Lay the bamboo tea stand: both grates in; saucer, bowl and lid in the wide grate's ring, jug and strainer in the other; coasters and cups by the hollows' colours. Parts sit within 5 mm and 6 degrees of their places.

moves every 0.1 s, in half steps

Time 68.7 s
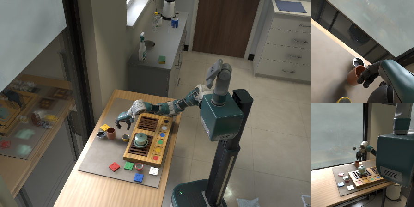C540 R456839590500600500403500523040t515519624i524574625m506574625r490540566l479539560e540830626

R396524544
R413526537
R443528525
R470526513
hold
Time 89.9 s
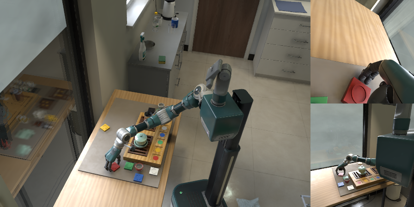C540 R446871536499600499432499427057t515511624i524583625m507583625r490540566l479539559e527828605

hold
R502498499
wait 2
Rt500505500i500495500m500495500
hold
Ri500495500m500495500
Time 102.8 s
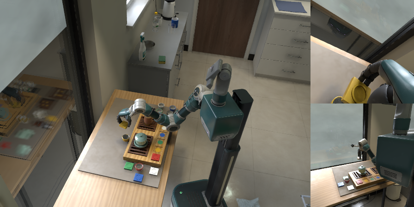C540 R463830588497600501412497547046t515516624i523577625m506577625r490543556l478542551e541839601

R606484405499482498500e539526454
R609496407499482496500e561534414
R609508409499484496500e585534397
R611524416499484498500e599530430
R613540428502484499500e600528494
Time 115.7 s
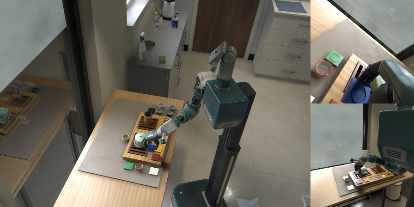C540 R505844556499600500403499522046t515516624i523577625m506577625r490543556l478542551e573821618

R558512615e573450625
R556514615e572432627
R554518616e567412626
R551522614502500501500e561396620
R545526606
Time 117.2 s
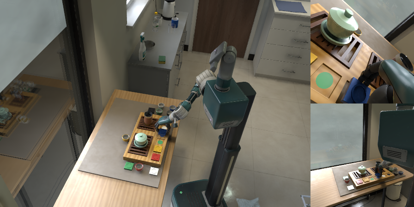C540 R524859602497600504402496521046t515516624i523577625m506577625r490543556l478542551e598789659

R501520496505500503500
R499512498
R501508498
hold
R503502495
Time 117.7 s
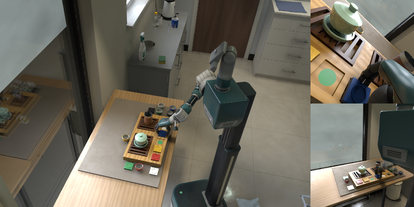C540 R525863601496600506402495521046t515516624i523577625m506577625r490543556l478542551e600792657

R501502496496500499500
R499504498493500496500
R499502502492500494500e484482517
R499502502495500495500
hold
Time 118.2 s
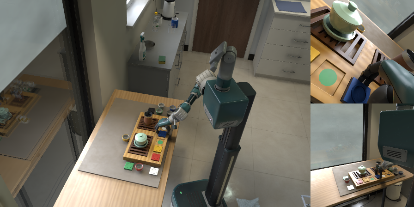C540 R524863601499600501402499521046t515516624i523577625m506577625r490543556l478542551e598790659

hold
Rt500519497i500491499m500490498
Rt500506499i500497499m500497499
Rt500499500i500501500m500501500
Rt500499500m500501500
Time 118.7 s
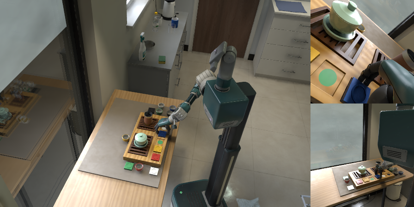C540 R524863601499600501402499521049t515514624i523579625m506579625r490543556l478542551e598790659

Rt500498500i500502500m500502500
Rt500498500i500502500m500502500
Rt500495500i500505500m500504500r500499501l500499501
Ri500504500r500499502
Ri500502500m500502500r500498506l501498505
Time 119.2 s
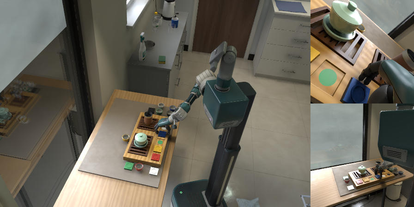C540 R525863601499600501402499521058t515510624i524584625m506583625r490542557l478541552e598790659

Rr500499504l500499504
Ri500499500l501499506
Rr500498503
R500498500r500498503l501499503
R500486500r500499503
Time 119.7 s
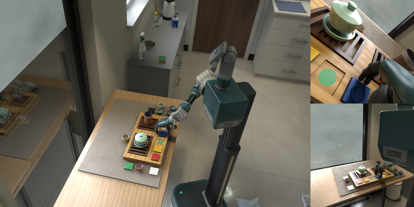C540 R525863602499600501402499521059t515509624i523583625m506583625r490539563l479539559e598789659

R499472496t500501500r500500502l500500501
R494464479l500500501
R490464457r500501501
R484472423t500501500r500501501
R478484394e473592420
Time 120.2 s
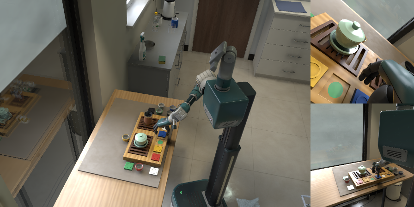C540 R522855590499600501402499522058t515510624i524583625m506583625r490540565l479539560e596795655

R472492373e463604394
R470496367e460598381
R472500366e458584375
R475500368e456566375
R477502367e456550375
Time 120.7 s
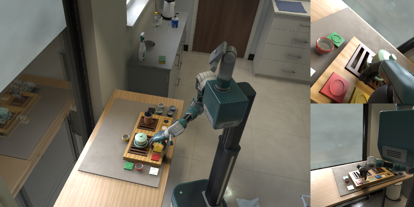C540 R515854556499600501402499522058t515510624i524583625m506583625r490540566l479539560e585819623

R477506367e459536377
R479514375e463524386
R483520390e470514402
R489528424e482506437
R494530458e493502467
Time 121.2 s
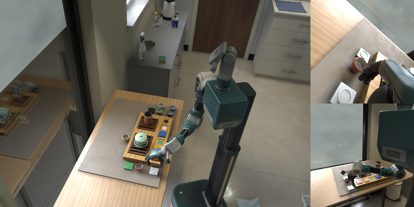C540 R510860530499600501402499522057t515510624i524583625m506583625r490540566l479539560e577825596

R499520484e499500488
Re499500498
hold
hold
R501514498498502501500
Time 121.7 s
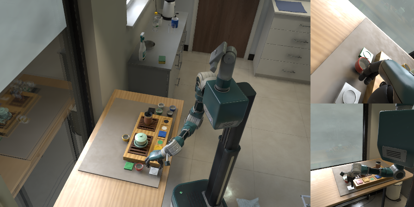C540 R510862528499600501402499522057t515510624i524583625m506583625r490540566l479539560e576825595

R503530497
R504540499
R502538499
R502532499
R502522499
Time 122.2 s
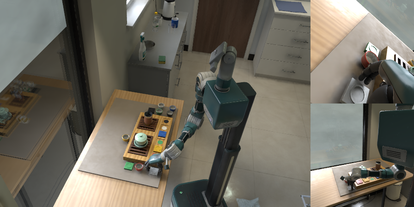C540 R510871528499600500403499522057t515510624i524583625m506583625r490540566l479539560e578825595

R504512499
hold
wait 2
R501498498t500505500i500495500m500495500
hold
Rt500505500i500495500m500495500
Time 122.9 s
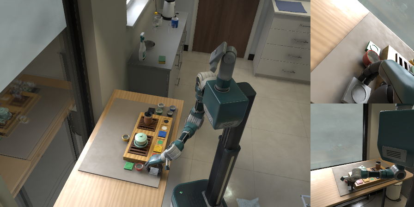C540 R510872528499600500403499522051t515513624i524579625m506580626r490540566l479539560e578825595

Rt500499500i500495500m500495500
Rt500505500i500498500m500497499
Rt501517498i499494499m500493498r500500498l500500498
Rt502529494i499490498m499490497r500500497l501500497
Rt502530493i499487498m499487496
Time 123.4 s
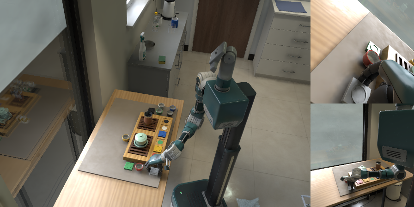C540 R510872528499600500403499522047t515515624i523577625m506577625r490540564l479539558e578825595

Rt502530493i499485498m499485496r500500497l501501497
R502498499t502529493i499484497r500500497
Rl500500498
Rt502528493i499485497r500500497l500500498
R503494497
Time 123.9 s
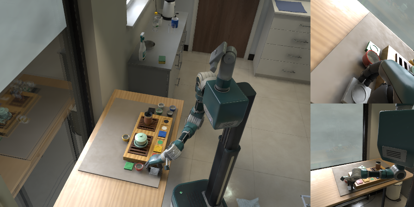C540 R510871528499600500403499522046t515516624i523577625m506577625r491540560l479540555e578825595

R503482497t502526494i499487498m500487497r500501497l500501498
R503460503l500501498
R504436515t501525495i499488498m500488497e496500514
R510424541t501524495r499501499l500501498e499498534
R516422572e508494558
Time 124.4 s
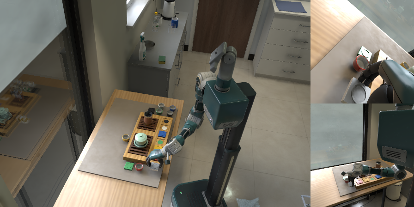C540 R511859532499600500403499522046t515516624i523577625m506577625r490541557l479541552e578825598

R523434595t501523495r499501499l500501499e521490581
R525450609m500488497r500501499e527482596
R525466618e533472607
R526476621e539458616
R528486621e543444621
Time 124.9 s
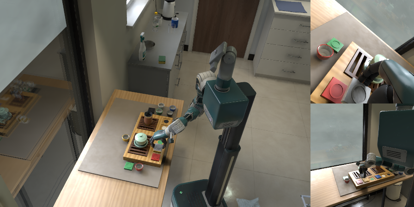C540 R517847561499600500403499522046t515516624i523577625m507577625r490542556l478542551e586819624

R528494621e545428627
R526502621e545410627
R526508621e542390623
R528514619e537374614
R528518619e531366599
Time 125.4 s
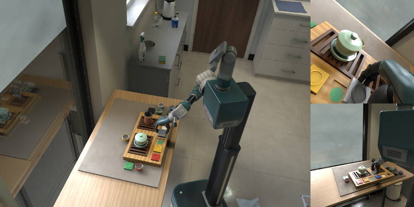C540 R523848593499600500402499522046t515516624i523577625m507577625r490542556l478542551e596794656

R526524613e524372578
R523530602502502501500e522392556
R519534580e520426532
R515532552502500499500e518462512
R508522527t502524495r500501500e514484504
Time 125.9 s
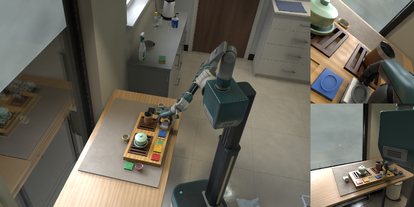C540 R529856617499600500403499522046t515516624i523577625m507577625r490542556l478542551e602771668

R503510510e507494502
Re501498502
hold
R501500498
R499506498502500501500
R497518497507500504500
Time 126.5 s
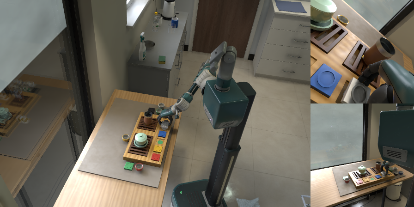C540 R529857618499600501403499522046t515516624i523577625m507577625r490543556l478542551e603771668

R496524495510500505500
R499522496507500504500
R501516496505500503500
R499510498
R501506498
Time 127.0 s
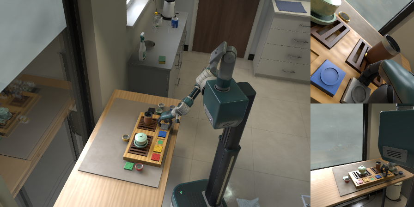C540 R528862618495600506403494522046t515516624i523577625m507577625r490543556l478542551e605778664

R503504495
R503502495498500499500
R499502498493500496500
R498504501490500495500
R498504501493500496500
